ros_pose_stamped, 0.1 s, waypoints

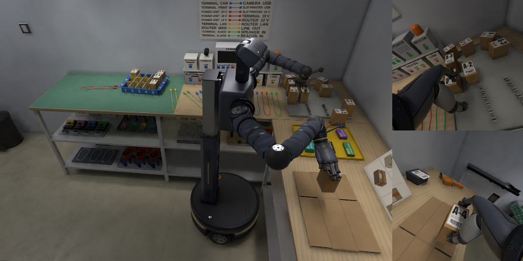R 483 -372 232, 28 -12 -95, 18 -97 17, 75, tips 15 3 124, 23 94 126, 6 92 125, -10 43 56, -22 41 51. L 466 481 167, 24 6 -97, 24 -97 0, 63, tips 15 -8 125, 24 -86 126, 7 -86 125, -10 -40 66, -21 -39 59. Base. Camera 98 -1245 1091, -19 76 -62, 98 22 -3
right_pose: {position: {x: 0.4832, y: -0.3725, z: 0.2318}, orientation: {x: 0.983, y: 0.104, z: 0.135, w: 0.074}}
right_gripper: {position: 0.0751}
right_thumb: {thumb_x: 0.0148, thumb_y: 0.0033, thumb_z: 0.1244}
right_index: {index_x: 0.0234, index_y: 0.0943, index_z: 0.1257}
right_middle: {middle_x: 0.0062, middle_y: 0.0925, middle_z: 0.1250}
right_ring: {ring_x: -0.0097, ring_y: 0.0433, ring_z: 0.0555}
right_little: {little_x: -0.0221, little_y: 0.0415, little_z: 0.0506}
left_pose: {position: {x: 0.4659, y: 0.4810, z: 0.1670}, orientation: {x: -0.985, y: -0.119, z: -0.126, w: 0.014}}
left_gripper: {position: 0.0631}
left_thumb: {thumb_x: 0.0154, thumb_y: -0.0075, thumb_z: 0.1246}
left_index: {index_x: 0.0238, index_y: -0.0857, index_z: 0.1257}
left_middle: {middle_x: 0.0067, middle_y: -0.0855, middle_z: 0.1254}
left_ring: {ring_x: -0.0099, ring_y: -0.0401, ring_z: 0.0657}
left_little: {little_x: -0.0215, little_y: -0.0394, little_z: 0.0593}
base: {forward: 0.0000, left: 0.0000, turn_left: 0.000}

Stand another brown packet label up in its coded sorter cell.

right_pose: {position: {x: 0.4832, y: -0.3726, z: 0.2323}, orientation: {x: 0.983, y: 0.103, z: 0.134, w: 0.075}}
right_gripper: {position: 0.0606}
right_thumb: {thumb_x: 0.0158, thumb_y: 0.0290, thumb_z: 0.1226}
right_index: {index_x: 0.0232, index_y: 0.0856, index_z: 0.1267}
right_middle: {middle_x: 0.0065, middle_y: 0.0783, middle_z: 0.1233}
right_ring: {ring_x: -0.0099, ring_y: 0.0427, ring_z: 0.0556}
right_little: {little_x: -0.0218, little_y: 0.0415, little_z: 0.0505}
left_pose: {position: {x: 0.4719, y: 0.5121, z: 0.1678}, orientation: {x: -0.985, y: -0.118, z: -0.128, w: 0.015}}
left_gripper: {position: 0.0629}
left_thumb: {thumb_x: 0.0155, thumb_y: -0.0073, thumb_z: 0.1245}
left_index: {index_x: 0.0238, index_y: -0.0859, index_z: 0.1257}
left_middle: {middle_x: 0.0067, middle_y: -0.0853, middle_z: 0.1255}
left_ring: {ring_x: -0.0099, ring_y: -0.0405, ring_z: 0.0655}
left_little: {little_x: -0.0209, little_y: -0.0390, little_z: 0.0594}
base: {forward: 0.0000, left: 0.0000, turn_left: -0.001}
